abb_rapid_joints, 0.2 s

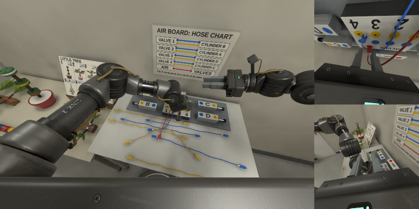R joints 110 73 -122 127 -4 16 82, 476 -204 341, 33 90 -28, 94 -34 0, 27. L joints 82 -11 -108 81 -45 -42 -41, 561 -176 97, 59 -37 -71, 52 85 -1, 24. Torso joints 782. Base. Head 0 53. Camera 125 0 650, 61 0 -80, 0 -100 0
T_ROB_R: MoveAbsJ [109.8,72.7,-121.8,127.4,-3.9,15.7,82.1], vmax, fine, tool0;
T_ROB_R: g_MoveTo 27.2;
T_ROB_L: MoveAbsJ [81.9,-10.9,-108.1,81.2,-44.6,-42.3,-41.0], vmax, fine, tool0;
T_ROB_L: g_MoveTo 24.5;
Set_torso [781.9];
Set_base [0.0,0.0,0.0];
Set_head [0.1,52.7];

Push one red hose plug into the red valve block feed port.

T_ROB_L: MoveAbsJ [82.0,-10.1,-107.8,86.6,-47.0,-44.7,-39.0], vmax, fine, tool0;
